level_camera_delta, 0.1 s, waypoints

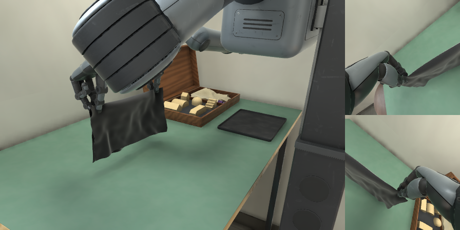R -50 252 942, 8 100 -4, -84 9 54, 0, tips 16 41 125, 24 53 126, 6 51 126, -14 43 56. L -190 250 730, 8 100 -4, 84 -9 -53, 0, tips 16 -37 124, 24 -52 125, 6 -49 124, -14 -43 56. Base. Camera 1224, 1 34 94, 100 -4 0

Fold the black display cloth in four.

R510506493501500500500t505534484i499482492m500484491r500500500 L511507493499500498500t505467485i499519492m500513492r500500500 B500500500
